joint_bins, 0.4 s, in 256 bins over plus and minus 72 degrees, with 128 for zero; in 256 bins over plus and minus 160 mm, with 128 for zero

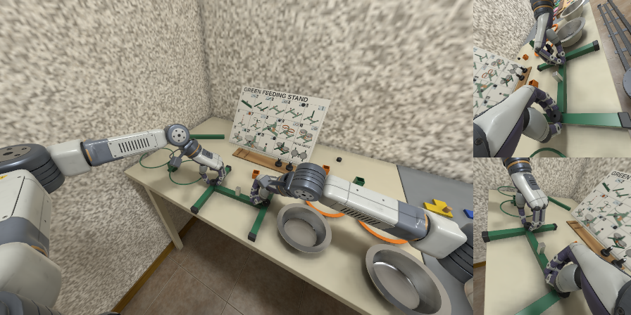R joints 69 31 -78 113 55 -60 60, 485 45 888, -16 30 -94, 87 49 1, 0, tips 15 40 124, 24 50 125, 6 47 122, -10 41 61, -21 40 55. L joints 87 59 -93 99 111 -56 -42, 532 213 891, 0 2 -100, -28 96 2, 20, tips 16 -27 124, 24 -64 126, 6 -59 125, -10 -41 58, -21 -41 52. Torso joints 630. Base. Head 14 39. Camera 132 21 1353, 76 19 -62, 24 -97 0

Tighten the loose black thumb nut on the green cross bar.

128 128 128 128 128 128 128 0 128 128 128 128 128 128 128 128 128 128 128 128 128 128 128 124 104 136 94 145 74 47 13 127 129 127 128 129 127 128 128 128 128 127 127 128 127 127 129 128 128 128 128 128
